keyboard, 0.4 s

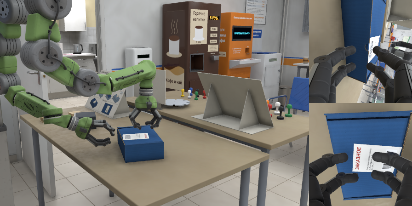R -42 394 1268, -3 100 0, -97 -3 -23, 39, tips 18 -27 131, 18 27 131, -18 27 131, -18 -12 124. L -201 432 1263, 88 43 21, 42 -90 10, 31, tips 18 30 150, 18 -16 147, -18 -17 147, -18 21 148. Base. Camera 510, 0 22 98, 100 0 0

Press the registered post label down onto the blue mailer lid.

R> d9 r37 s66 l1 z5 ring 0 -4 2 L> a28 r43 w45 z9 thumb 0 -2 -2 index 0 -4 0 middle 0 -4 0 ring 0 3 -1
